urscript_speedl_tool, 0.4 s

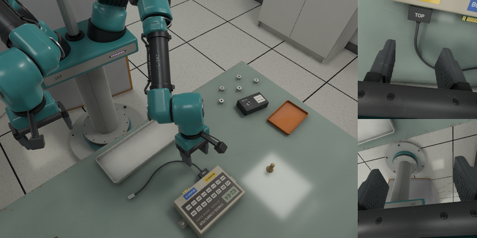R -314 542 364, 0 100 0, -81 0 -59, 94. L 72 712 400, 16 97 -19, -77 0 -64, 58. Camera 798, 2 80 60, 100 -3 0

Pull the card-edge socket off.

speedl(in_tool([0.000, 0.000, 0.000, 0.00, 0.00, 0.00]), a=5) # right
rq_move(0) # right
speedl(in_tool([0.009, -0.001, 0.025, 0.00, 0.00, 0.00]), a=5) # left
rq_move(119) # left
